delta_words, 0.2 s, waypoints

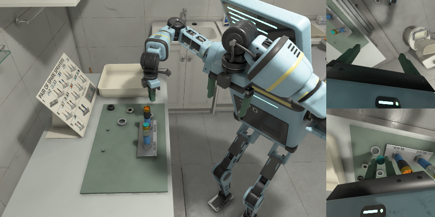R -59 749 986, 0 100 0, 41 0 -91, 23. L 189 462 580, 0 100 0, 66 0 -75, 110. Base. Camera 912, 0 64 77, 100 0 0

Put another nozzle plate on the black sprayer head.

R left 4 up 14 near 16 ccw 3 close 3 L right 0 B500500500
